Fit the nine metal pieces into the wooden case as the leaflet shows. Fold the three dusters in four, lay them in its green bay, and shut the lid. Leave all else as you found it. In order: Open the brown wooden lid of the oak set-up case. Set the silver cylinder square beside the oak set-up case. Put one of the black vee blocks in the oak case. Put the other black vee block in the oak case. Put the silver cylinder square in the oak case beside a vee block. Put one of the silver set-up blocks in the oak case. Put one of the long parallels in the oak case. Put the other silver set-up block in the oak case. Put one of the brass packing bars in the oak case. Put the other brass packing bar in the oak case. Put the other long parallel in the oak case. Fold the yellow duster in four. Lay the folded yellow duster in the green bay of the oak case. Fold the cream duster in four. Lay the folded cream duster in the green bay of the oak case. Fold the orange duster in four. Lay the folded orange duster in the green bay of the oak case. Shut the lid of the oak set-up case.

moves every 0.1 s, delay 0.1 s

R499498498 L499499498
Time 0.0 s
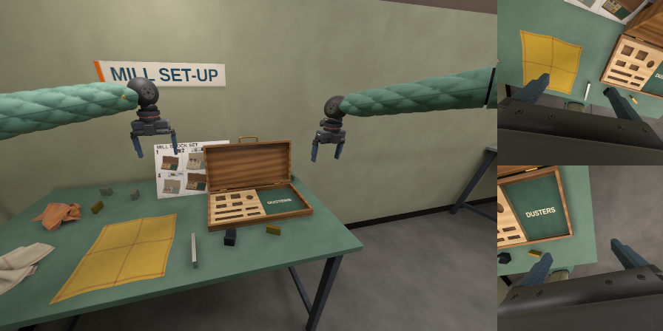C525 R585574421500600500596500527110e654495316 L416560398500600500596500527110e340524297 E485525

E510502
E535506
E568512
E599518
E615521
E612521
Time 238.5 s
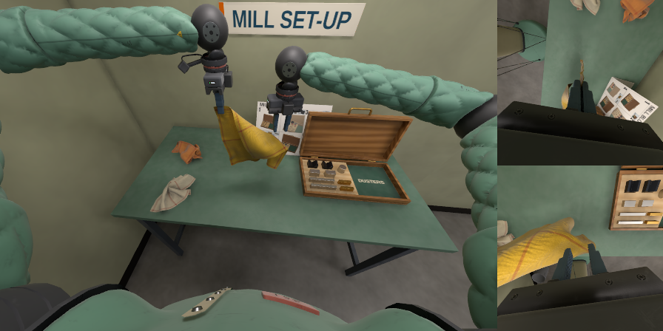C547 R530594382500600499599500512039e646554336 L477574380501600500505500600002e358521339 E503547

hold
hold
hold
hold
hold
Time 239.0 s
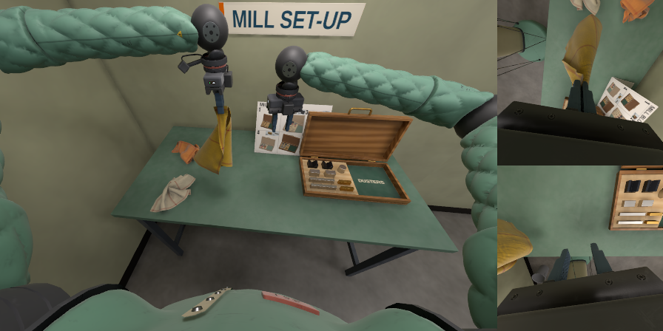C547 R530594382500600499599500512040e646554336 L477574380501600500505500600002e358521339 E503547

hold
hold
hold
hold
hold
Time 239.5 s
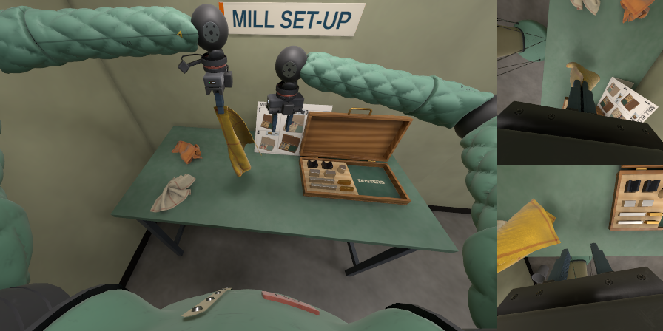C547 R530594382500600499599500512040e646554336 L477574380501600500505500600002e358521339 E503547

hold
hold
hold
hold
hold
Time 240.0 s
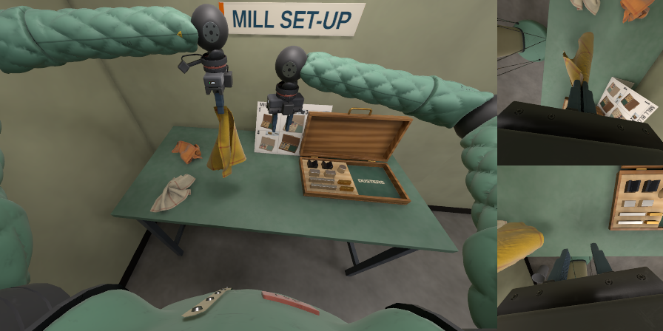C547 R530594382500600499599500512040e646554336 L477574380501600500505500600002e358521339 E503547

hold
hold
hold
hold
hold
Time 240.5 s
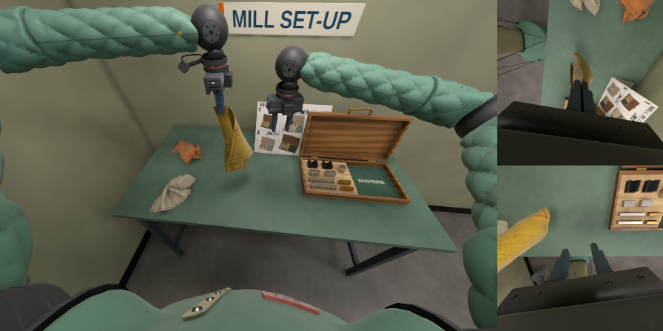C547 R530594382500600499599500512040e646554336 L477574380501600500505500600002e358521339 E503547

hold
hold
hold
hold
hold
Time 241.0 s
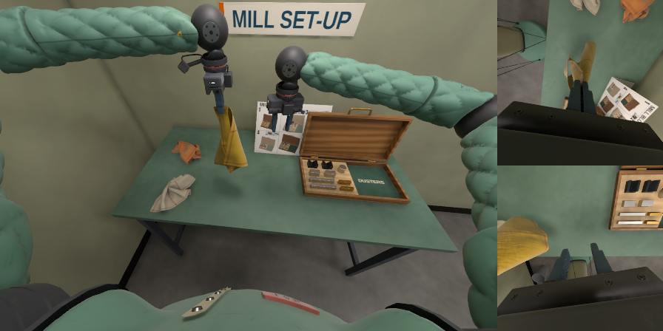C547 R530594382500600499599500512040e646554336 L477574380501600500505500600002e358521339 E503547

hold
hold
hold
hold
hold
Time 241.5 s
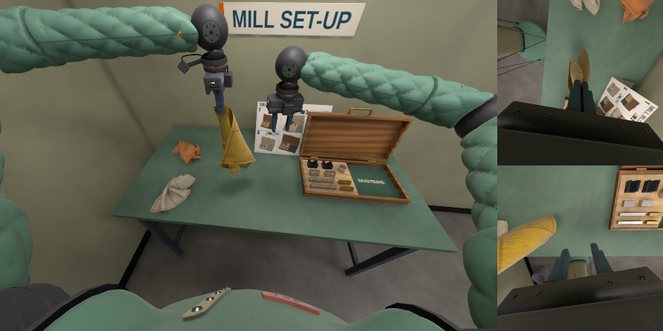C547 R530594382500600499599500512040e646554336 L477574380501600500505500600002e358521339 E503547

hold
hold
hold
hold
hold
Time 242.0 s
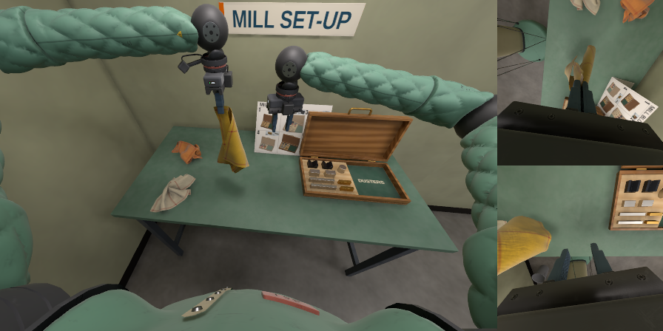C547 R530594382500600499599500512040e646554336 L477574380501600500505500600002e358521339 E503547

hold
hold
hold
hold
hold
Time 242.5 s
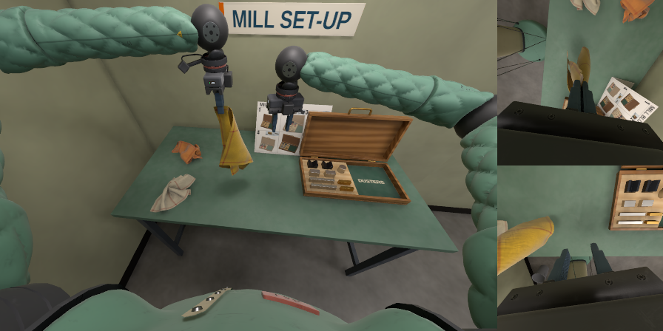C547 R530594382500600499599500512040e646554336 L477574380501600500505500600002e358521339 E503547

hold
hold
R501500498501498501500
R502502498502495501500
R505505498503492502500
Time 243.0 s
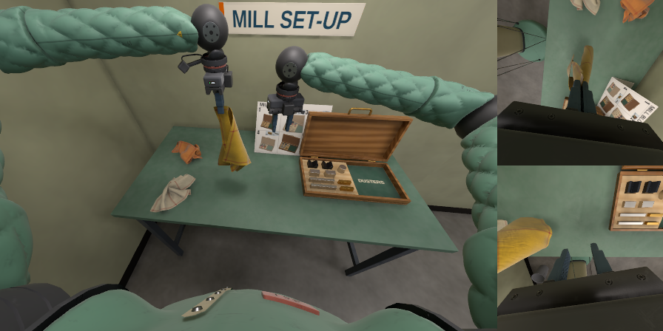C547 R530594382499600500599501514040e647554335 L477574380501600500505500600002e358521339 E503547

R506507497504490502503
R508509497505488503500
R508510497506486503504
R509510496506485503500
R508511496505484503500
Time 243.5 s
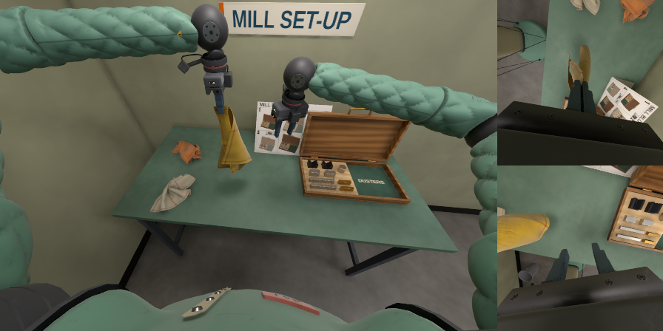C547 R534599381494600508594503534044e652558331 L477574380501600500505500600002e357521339 E503547

R508511496505484504500
R508511497506484504503e515509484
R508510497506485503500
R507511496506485503500
R506512495505485503500
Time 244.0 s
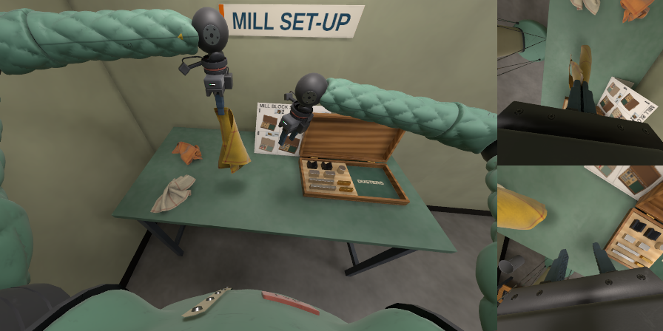C547 R538607380485598514580504559047e660563322 L477575380501600500505500600002e357522339 E503547

R505511497506484504500
R503511497506485504500
R502512497506485504504
R501511498506485505500
R499512498506486506505
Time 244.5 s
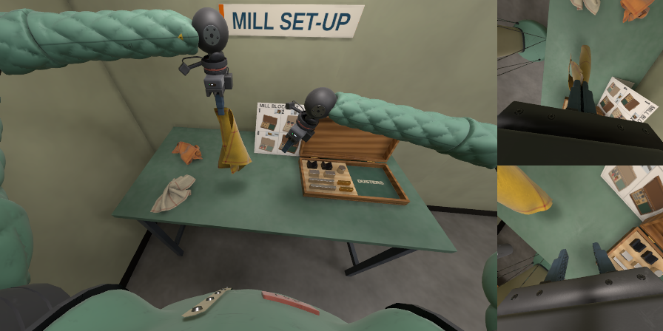C547 R540613379474595519561501579047e666569314 L477575380501600500505500600002e357522340 E503547

R497512497506489509500
R495512497506491512506
R493512498505492514500
R492513499505492515500
R490513499505493514500
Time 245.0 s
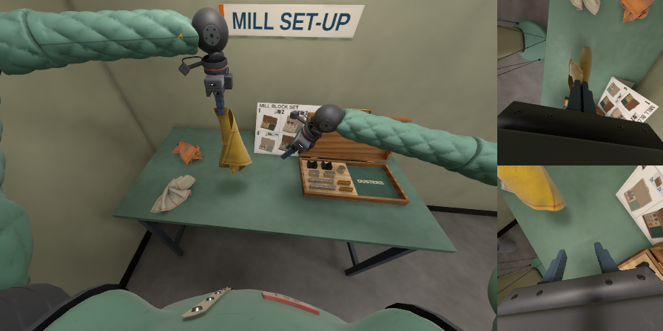C547 R538620379453586521545503589053e672576304 L477575380501600500505500600002e357522340 E503547

R489513499506493514503e504517488
R488512499506492514500e502516491
R488512499505492514500
R488513499505492515500
R488512499505492515503
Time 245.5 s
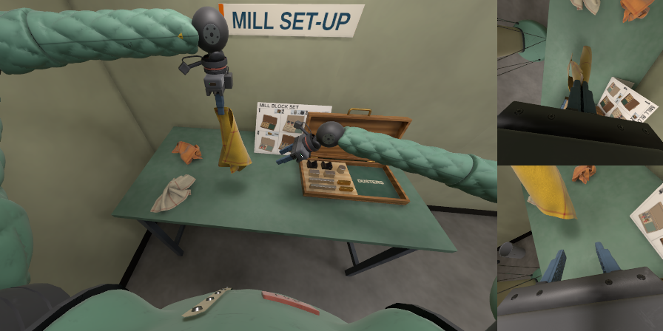C547 R532627379430569520531504595056e675583297 L477575380500600500505500600002e357522340 E503547

R488512499506492514500
R488511498506492513500
R490511499505494512500
R491508499504495511500
R493505499503496508500
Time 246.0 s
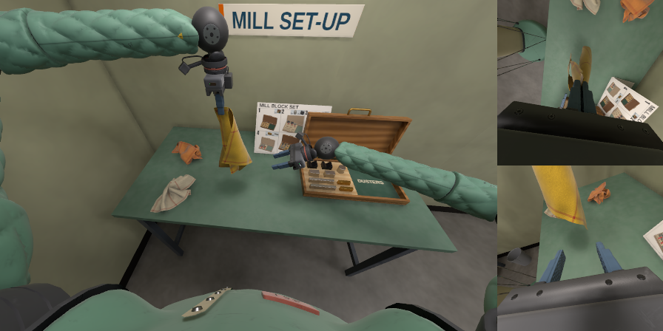C547 R527634379414549515518501598059e673596292 L477575380500600500505500600002e357522340 E503547

R495504498502497506500
R497501499502498503500
R498500498501499501500
hold
hold
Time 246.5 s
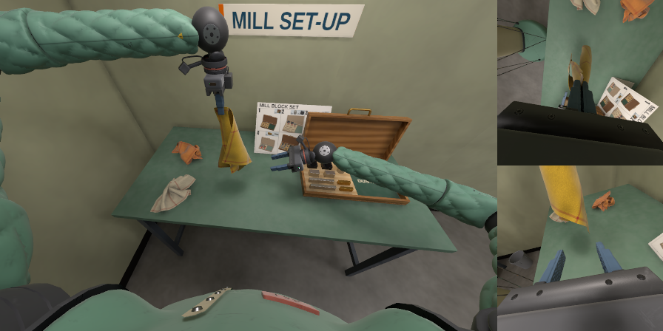C547 R526636379410542513514499599059e672602291 L477575380500600500505500600002e357522340 E503547

R499498499
hold
R498498499
R497498499
hold
hold
